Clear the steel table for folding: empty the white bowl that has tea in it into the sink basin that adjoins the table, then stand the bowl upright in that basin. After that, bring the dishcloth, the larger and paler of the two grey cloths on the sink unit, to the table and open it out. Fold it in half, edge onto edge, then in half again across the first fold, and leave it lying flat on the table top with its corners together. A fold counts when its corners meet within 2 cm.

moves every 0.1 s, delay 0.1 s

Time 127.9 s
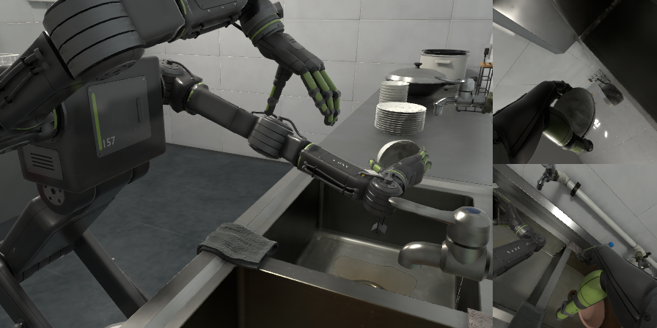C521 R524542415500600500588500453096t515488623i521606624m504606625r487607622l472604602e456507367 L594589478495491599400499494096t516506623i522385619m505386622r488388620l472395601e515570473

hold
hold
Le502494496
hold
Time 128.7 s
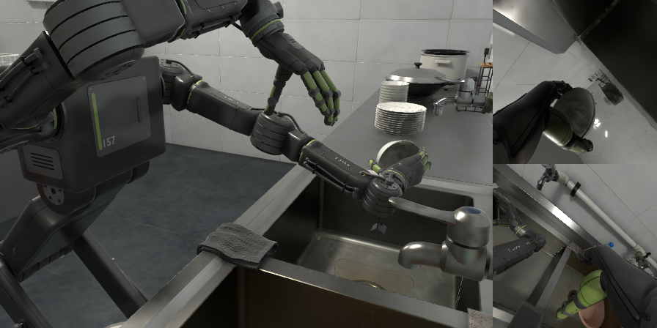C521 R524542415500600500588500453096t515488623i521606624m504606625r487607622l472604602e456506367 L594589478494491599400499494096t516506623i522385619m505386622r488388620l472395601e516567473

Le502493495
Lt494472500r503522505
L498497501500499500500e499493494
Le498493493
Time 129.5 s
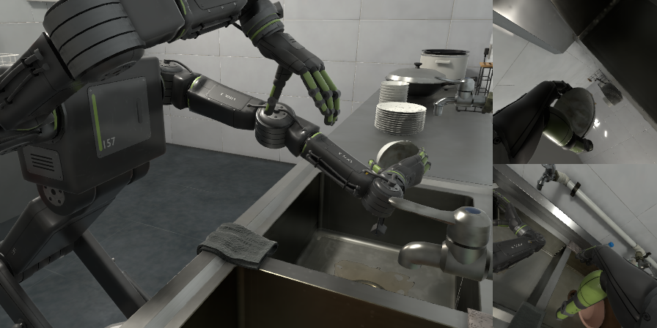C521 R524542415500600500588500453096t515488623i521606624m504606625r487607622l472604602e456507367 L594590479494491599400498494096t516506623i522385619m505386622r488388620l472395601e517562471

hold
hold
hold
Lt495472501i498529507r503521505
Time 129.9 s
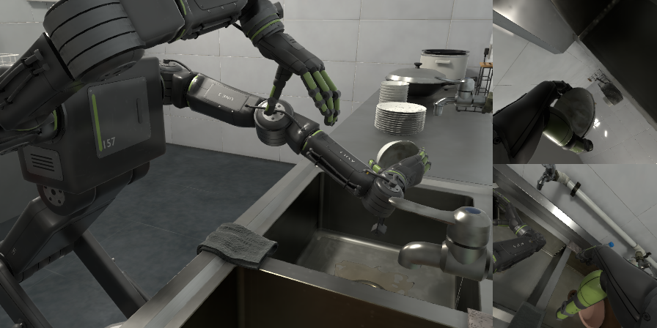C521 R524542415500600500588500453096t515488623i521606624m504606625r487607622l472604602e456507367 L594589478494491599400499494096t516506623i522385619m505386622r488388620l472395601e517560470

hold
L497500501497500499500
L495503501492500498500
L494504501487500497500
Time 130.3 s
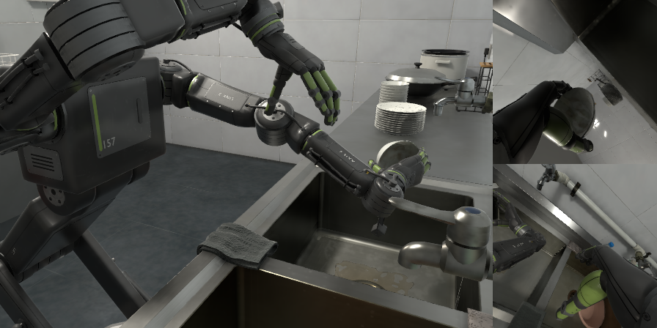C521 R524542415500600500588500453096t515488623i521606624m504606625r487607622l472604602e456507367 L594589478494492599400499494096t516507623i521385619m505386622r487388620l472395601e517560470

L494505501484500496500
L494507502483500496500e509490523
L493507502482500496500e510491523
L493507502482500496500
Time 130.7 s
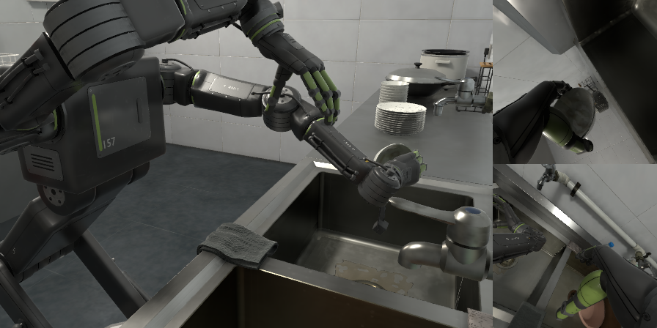C521 R524542415500600501588500453096t515488623i521606624m504606625r487607622l472604602e456507367 L592594479495515599400503494096t516507623i521385619m505386622r488389620l472395601e522553479

L494507501482499496500
L494508501482499496500
L493509501483500496500
L493510500483500496500
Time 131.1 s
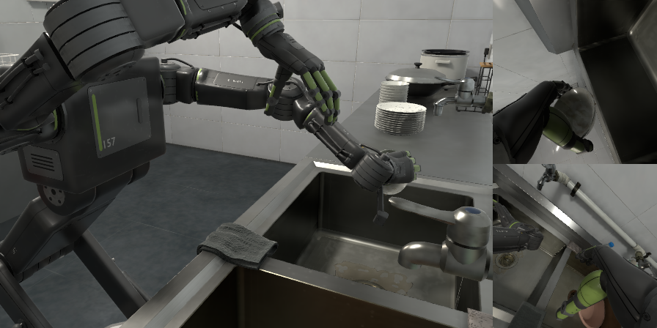C521 R524542415500600500588500453096t515488623i521606624m504606625r487607622l472604602e456507367 L590599479496542591401507492096t516507623i521385619m505386622r488389620l472395601e525549490

L494511499482500496500
L494512498482500496500
L493514497482500496500
L493515496482500496500
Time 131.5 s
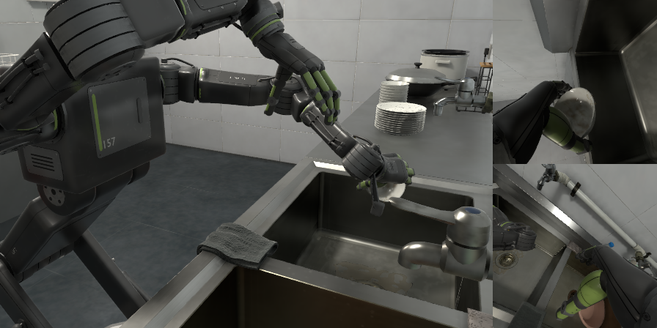C521 R524542415500600500588500453096t515488623i521606624m504606625r487607622l472604602e456507367 L588605478499564577401511490096t516507623i521385619m505386622r487389620l472395601e526549501

L494516496482500496500
L494516496482500496500
L493516496483500496500
L494518496483500496500t496471501i499530507e497506518
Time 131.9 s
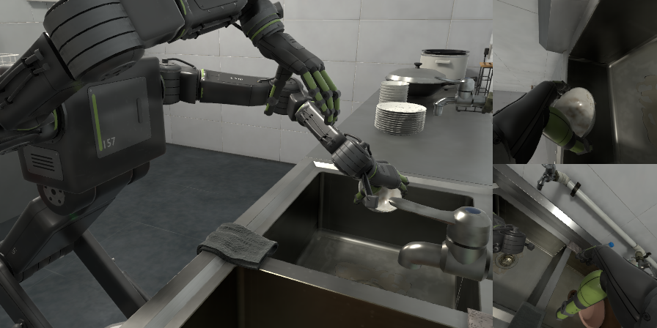C521 R524542415500600500588500453096t515488623i521606624m504606625r487607622l472604602e455507367 L586614476504582556402514487096t516507623i521385619m505386622r487389620l472395601e526552510

L496520496482500497500
L500522496482500497500
L504525496482500496500
L509532496482500496500
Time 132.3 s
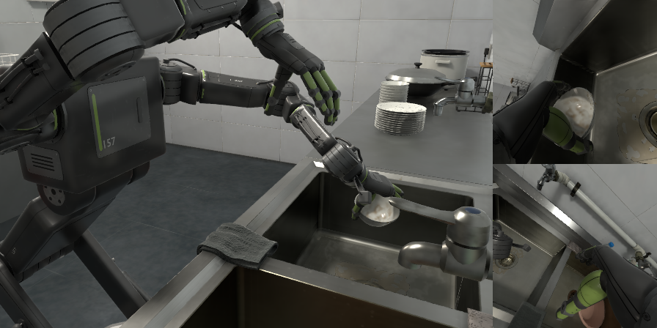C521 R524542415500600500588500453096t515488623i521606624m504606625r487607622l472604602e455507367 L585623473509594533402515483096t516507623i522386619m505386622r487389620l472395601e524556518

L515538496483500496500
L516541497485500496500e495520497
L511540497489500497500
L506536498494500498500
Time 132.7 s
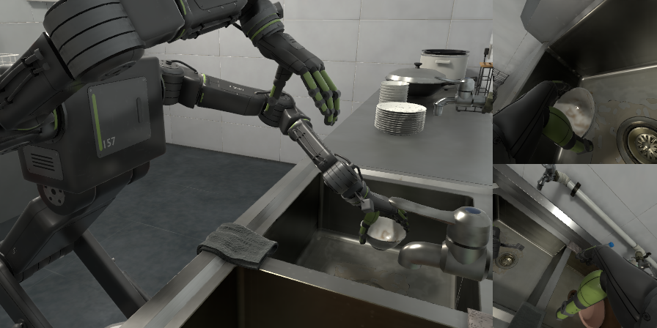C521 R524542415500600500588500453096t515488623i521606624m504606625r487607622l472604602e455507367 L591640471514599509403515480096t516507623i522386619m505386622r487389620l472395601e522564520

L502531499
L500523500
L498516500
L499512499
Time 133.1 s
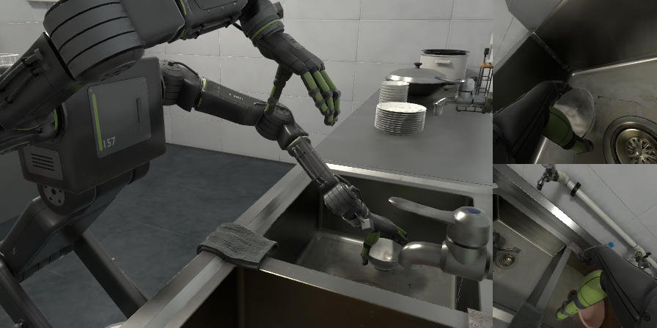C521 R524542415500600500588500453096t515488623i521606624m504606625r487607622l472604602e455507366 L593654471515599504404516479096t516507623i522386619m505386622r487389620l472395601e520572516

L499510500
L499507500
hold
hold
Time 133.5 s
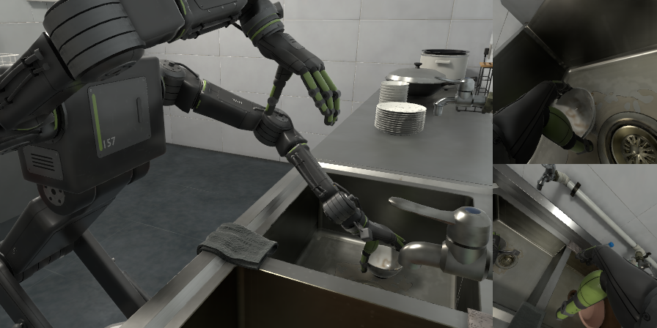C521 R524542415500600500588500453096t515488623i521606624m504606625r487607622l472604602e455507367 L593659471515599504404516479096t516507623i522386619m505386622r487389620l472395601e519575513

hold
hold
hold
L500498499
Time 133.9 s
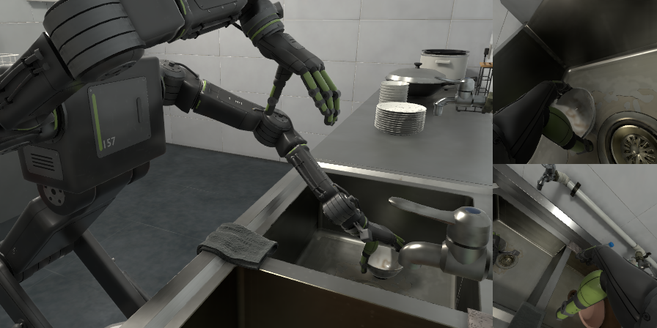C521 R524542415500600500588500453096t515488623i521606624m504606625r487607622l472604602e455507367 L593660471515599504404516479096t516507623i522386619m505386622r487389620l472395601e519575513

L501498499
hold
hold
hold
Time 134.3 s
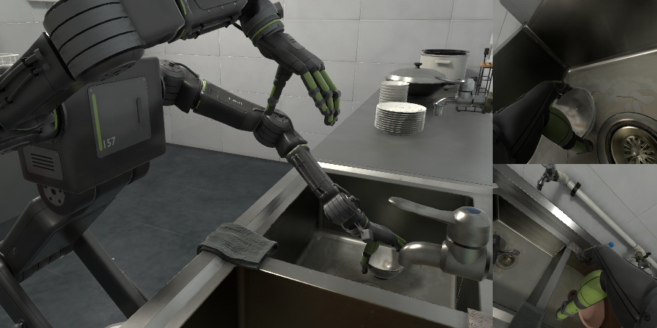C521 R524542415500600500588500453096t515488623i521606624m504606625r487607622l472604602e455507367 L593660470515599504404516479096t516507623i522386619m505386622r487389620l472395601e519575513

R494498493500502500500 Lt498485502i499515505m500509502r502510503
R490497485500503500500 Lt499500500i500500501m500500501r500500501
R485497475500505500500 Lt500502500i500498499m500498499r500498499l500498499
R481496470500507500500 Lt499504500i500497497m500497497r500497498l500495497
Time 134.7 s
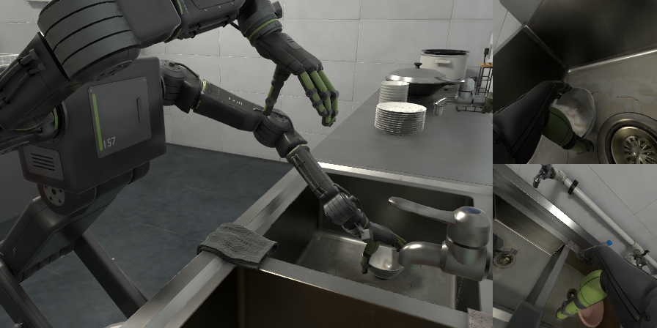C521 R522541412500600500587500451096t515488623i521606624m504606625r487607622l472604602e454507364 L593660470515599504404516479096t517508623i522384619m504385623r487387620l472395601e519575513

R480496468500507500500 Lt499510497i500492492m500492492r500493494l500490493
R480496468500507500500 Lt499520489i499489489m500481483r501486488l498485487
R480496467500507500500 Lt498523484i499487488m500484483r501489489l499490491
R480496467500507500500 L499497500t499514491i500493494m500494493r500494494l499494494
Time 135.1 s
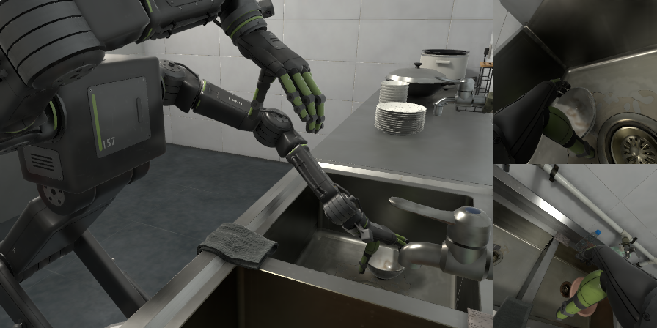C521 R514540399500600501582500443096t515488623i521606624m504606625r487607622l472604602e446507355 L593659470515599504404516479096t516519620i521376612m505376615r487380615l471386595e519575513

R480496467500507500500 L499490500t499502497i500499500m500505503r500500499
R480496468500508500500 L499481500t500497502i500505506m500509509r500502502e504488507
R479496468500508500500e473495485 L498473500i500507506e505483511
R479496468500507500500e471493487 L496468500500501500500r500501501e505482514
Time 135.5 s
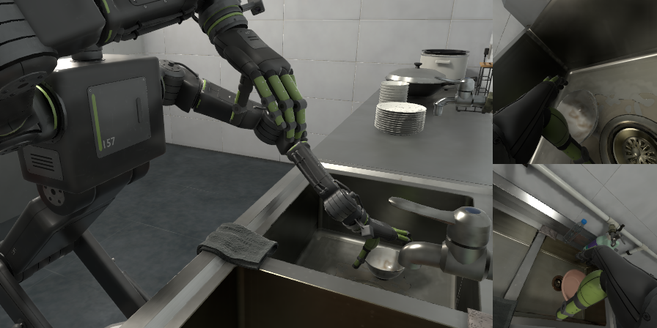C521 R506539385500600501575500434096t515488623i521606624m504606625r487607622l472604602e436508347 L593656470516599504404516479096t515532611i521371608m504372610r488374609l470380589e520573514

R480495467500507500500e473498487 L494461500500502501500
R480496468500507501500 L491456500500504501500
R480496468500507500500 L488452500500505502500
R481497469499507500500 L485449500500506502500
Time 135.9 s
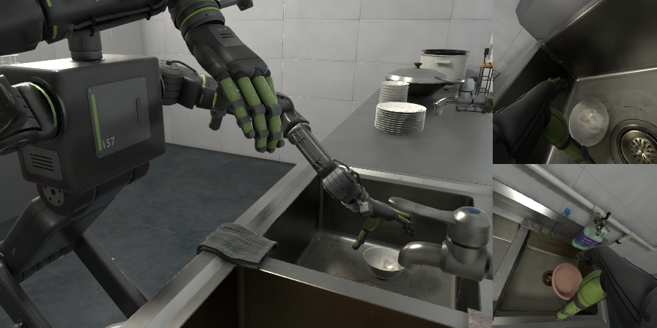C521 R497538371500600501567501426096t515488623i521606624m504606625r487607622l472604602e424507341 L591640470515599503403516482096t515531612i521376612m505376614r488375610l470380589e521564523

R485497475499506500500 L484447499500507502500e498472523
R489497483500504500500 L484447499500507502500
R494498491500502500500 L485449500500507502500
L487454500500507502500
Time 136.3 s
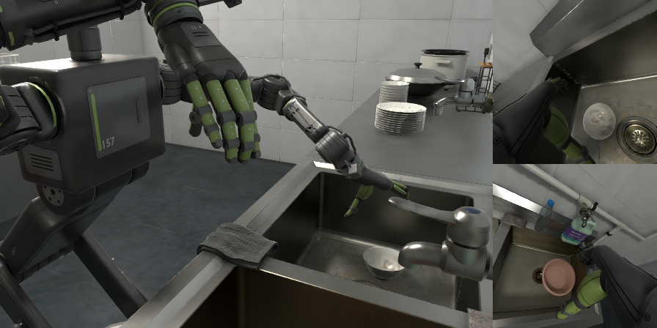C521 R491537360501600501561500421096t515488623i521606624m504606625r487607622l472604602e416509337 L585618470513599502401513491096t515531612i521376612m505376614r488375610l470380589e520553533

L490464500500505502500
L493476500500503501500
L496488499
L498495500
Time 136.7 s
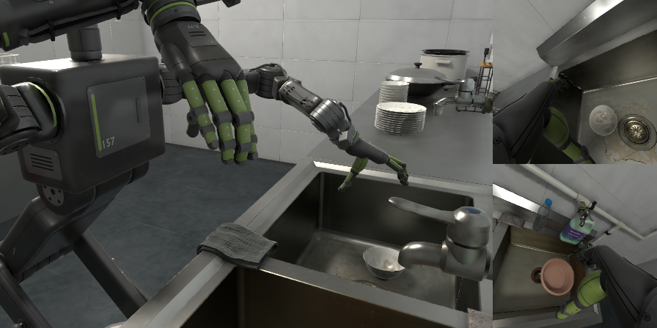C521 R490537360500600501560500420096t515488623i521606624m504606625r487607622l472604602e416509337 L580603470511599501401511499096t515531612i521376612m505376614r488375610l470380589e519547539

hold
hold
hold
hold
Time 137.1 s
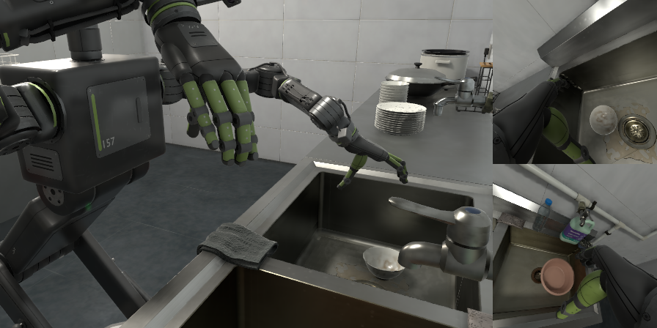C521 R491537360500600501560500420096t515488623i521606624m504606625r487607622l472604602e416509337 L580602470511599501401511499096t515531612i521376612m505376614r488375610l470380589e518547539

R498498500
L499500500
R498498500
hold
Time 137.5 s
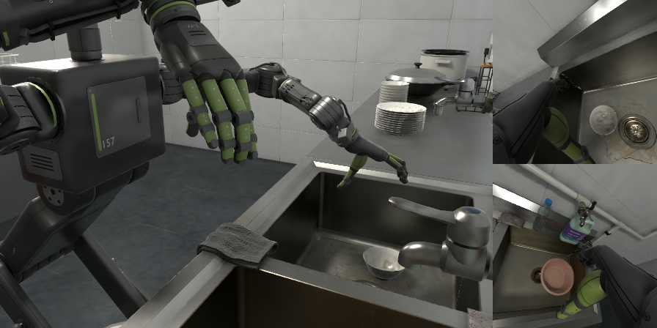C521 R490537360500600500560500420096t515488623i521606624m504606625r487607622l472604602e415509337 L580602470511599501401511499096t515531612i521376612m505376614r488375610l470380589e518547539

hold
hold
L492496495500502501500t500494505i500510508m499512509r500512509l502508508
L484493490500504501500t500489507
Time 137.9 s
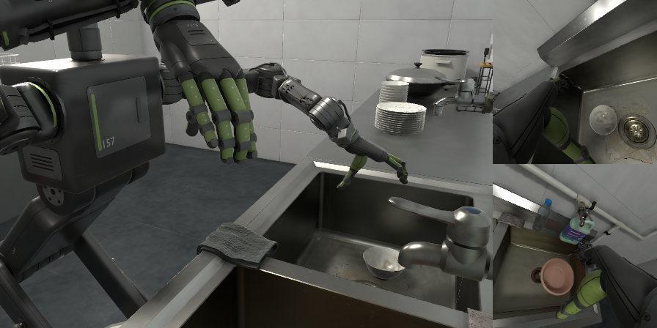C521 R490536360500600501560500420096t515488623i521606624m504606625r487607622l472604602e415509337 L580602470511599501401511499096t515531612i521376612m505376614r488375610l470380589e518547539

L473489484500506501500i500511508m500513508r500513508l501510508
L464487479500508501500t500492504i500513507m500514505r500514505l500511508e501493499
L459486476500510502500i500513506m500513503r500513503l500510507e502492497
L458486475501510502500t500496502i500512504m500511502r500510502l500510506e504495492
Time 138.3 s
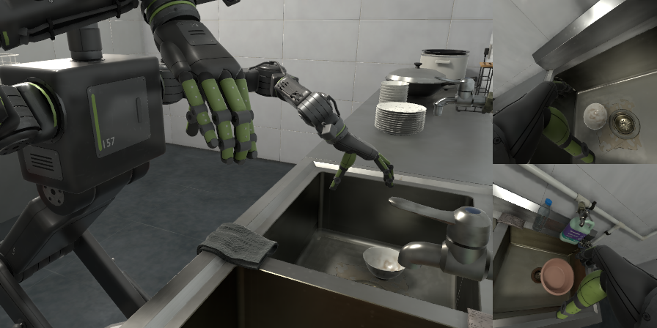C521 R490536360500600500560500420096t515488623i521606624m504606625r487607622l472604602e415509337 L570598463509600500401509508096t515520619i521388621m504390623r488390619l472391599e518545539

L457486473501510502500t500493504i500510502m500512501r500513501l501508505e506495488
L457487472500510502500t500489504i500513500m500512500r500513500l500506503e507493485
L457490472500509502500t500489503i500512500m500512500r500512500
L457492472500508501500t500489502i500511500m500512500r500512500l500502501
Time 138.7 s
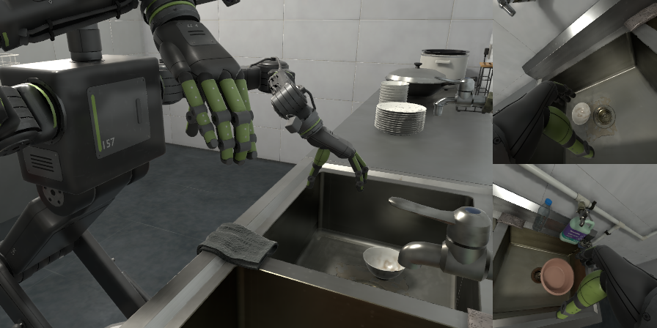C521 R490537360500600501560500420096t515488623i521606624m504606625r487607622l472604602e415510337 L551593452507600499403507523093t515513623i521404626m504406626r488407622l472402605e521543535

L457495471500508501500t500486501i500512500m500512500r500512500l500506503
L457498470501507502500t500487500i500512500m500512500r500512500l501517503
L458500469501506502500t500489500i500512500m500510500r500505500l500507503
L459502469500505501500t500490500i500505500m500505500r500505500l500513501e508499458
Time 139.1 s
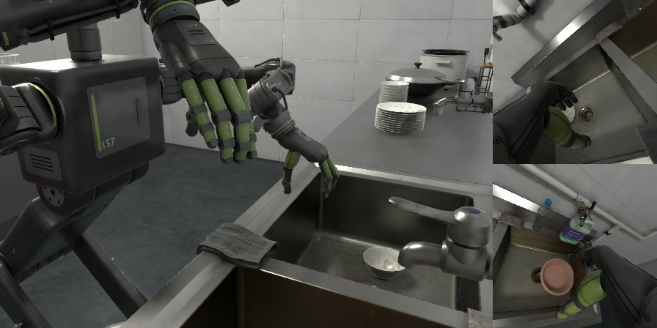C521 R490536360500600500560500420096t515488623i521606624m504606625r487607622l472604602e416509337 L533591439505600499406505534062t515497625i521420625m504421625r488421622l472409609e525542523

L459503469500505501500t500489500i500504500m500503500l500510500
L459503469500506501500t500489500i500502500r500503500l500509499
L461503471500505501500t500501500i500501500l500504499
L465503474500504501500t501491499i500507499m500504499
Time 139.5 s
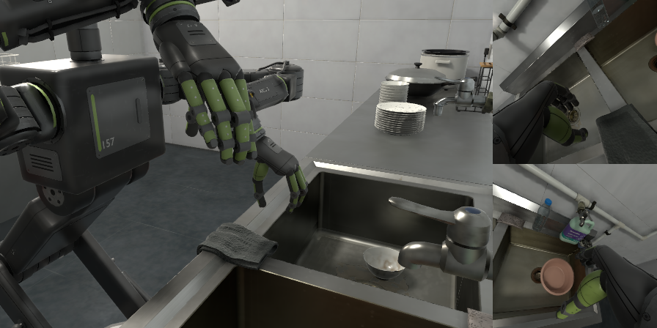C521 R490537360500600501560500420096t515488623i521606624m504606625r487607622l472604602e415509337 L515592425503600499409503541043t515484625i521427625m504427625r488426622l473424610e527543503

L473502480500503501500t500496500i500501500m500501500e496502467
R499499502 L482501487500503500500t501487498i500505499m500503499e497500479
L491500494t500499500i500497500m500498500e498499489
hold
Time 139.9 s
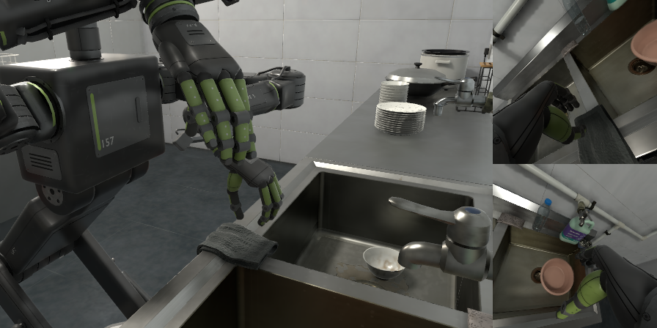C521 R490537359501600501560500420096t515488623i521606624m504606625r487607622l472604602e415509337 L503593416503600500411503546033t515478624i521430625m504429625r488427622l472425609e525544489

Li500497501
hold
hold
hold
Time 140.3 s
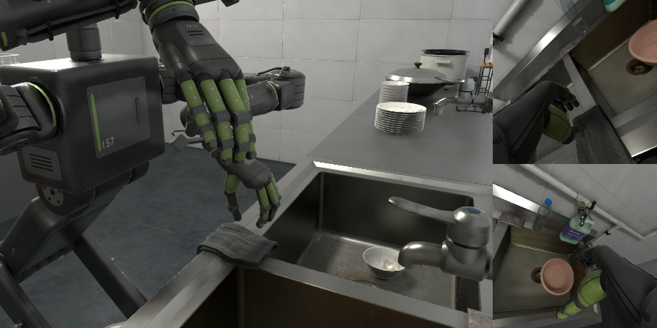C521 R490537360500600501560500420096t515488623i521606624m504606625r487607622l472604602e415509337 L502594415503600499411503546036t515478624i521428625m504427625r488427622l472425609e525544488

L500499502
hold
hold
hold
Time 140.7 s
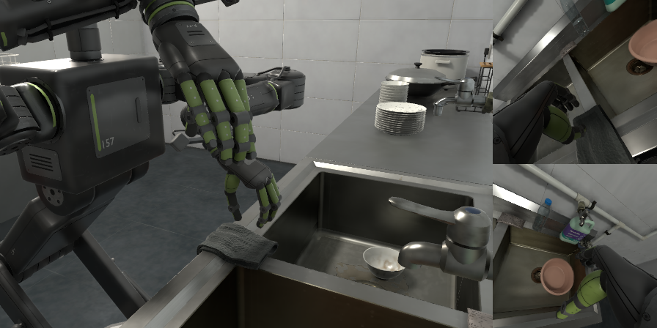C521 R490537360500600501560500420096t515488623i521606624m504606625r487607622l472604602e415509337 L502594415503600499411503546036t515478624i521428626m504427625r488427622l472425609e525544488

L499506502500505500500
L499512502500511500500
L500516502499514500500
L500518501499516500500
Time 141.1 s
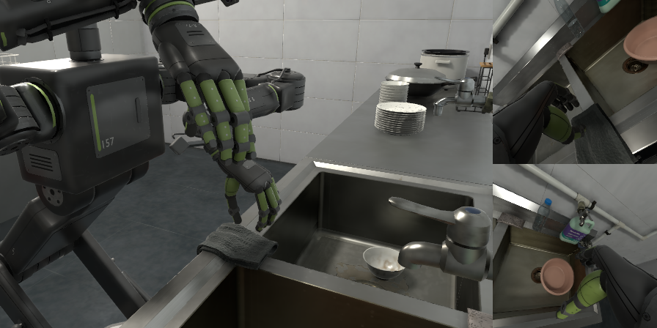C521 R490537360500600501560500420096t515488623i521606624m504606625r487607622l472604602e415509337 L502597416503600500415502553036t515479624i521428626m504427625r488427622l472425609e526546491

L500521501499516500500
L500521501499515500500
L499520501500511500500e501506512
L499517501500507500500
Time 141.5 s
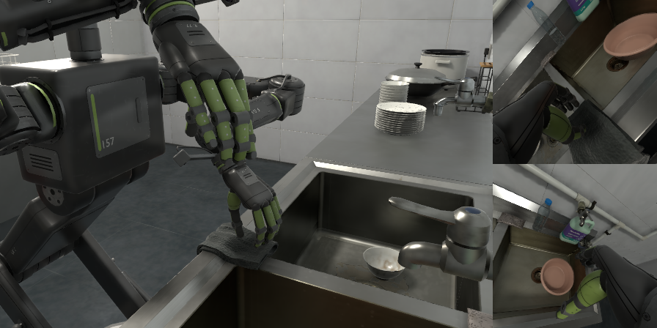C521 R490537360500600501560500420096t515488623i521606624m504606625r487607622l472604602e415509337 L503605416502600498430503571036t515479624i521428626m504427625r488427622l472425609e526550498

L499514501
L500512501499501500500
L500507501
hold
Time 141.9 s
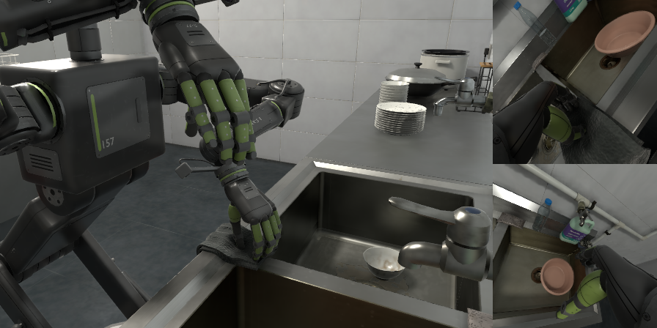C521 R490537360500600501560500420096t515488623i521606624m504606625r487607622l472604602e415509337 L503612415502600497435504576036t515479624i521428626m504428625r488427622l472425609e526553500

Li500499500m500500501
Lt500500501
Lt500497501i500504500m500503501r500503500l500504500
Lt500495500i500505500m500505500r500505500l500505500
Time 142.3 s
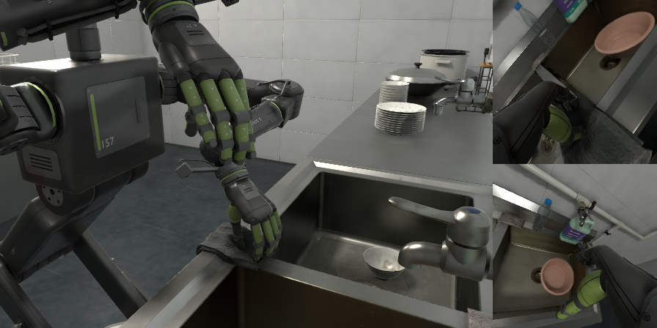C521 R490537360500600501560500420096t515488623i521606624m504606625r487607622l472604602e416509337 L503612415502600497435504576036t515479624i521428625m504428625r488427622l472425609e526553500

Lt500494500i500505500m500505500l500505500
Lt500494500i500506500m500506500r500505500l500505500
Lt500495500i500505500m500505500r500505500l500505500
Lt500495500i500506500m500505500r500505500l500505500
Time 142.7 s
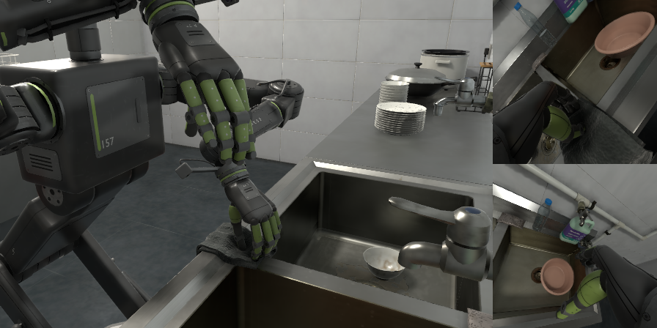C521 R490537360500600501560500420096t515488623i521606624m504606625r487607622l472604602e416509337 L503612415502600497435504576027t515475625i521433626m504433625r488432622l472431609e526553500

Lt500494500i500506500m500505500r500505500l500505500
Lt500494500i500506500m500505500r500505500l500505500
Lt500494500i500506500m500505500r500505500l500505500
Lt501493500i500506500m500505500r500505500l500505500
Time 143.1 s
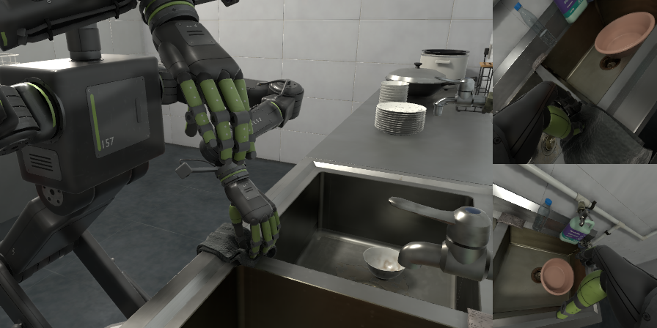C521 R490537360500600501560500420096t515488623i521606624m504606625r487607622l472604602e416509337 L503612415502600497435504576016t514471625i521440626m504440625r488438622l472437609e526553500

Lt501493499i500507499m500505500r500505500l500505500
Lt501497499i500507499m500505500r500505500l501505500
Li500507499m500506500r500505500l501505500
Li500507499m500506500r500505500l500505500
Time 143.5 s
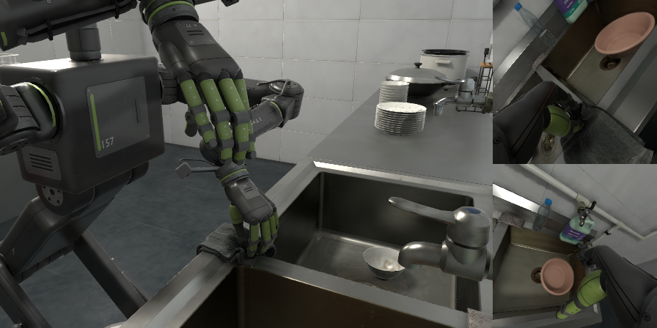C521 R490537360500600501560500420096t515488623i521606624m504606625r487607622l472604602e416509337 L503612415502600497435504576008t515468625i521445626m504444626r488444622l472443609e526553500

Li500507498m500506499r500505500l500505500
Lt501493499i500505499m500503499r500506500l500505500
Lt502476492i499512495m501506496
Lt505461483i498520491m501510494
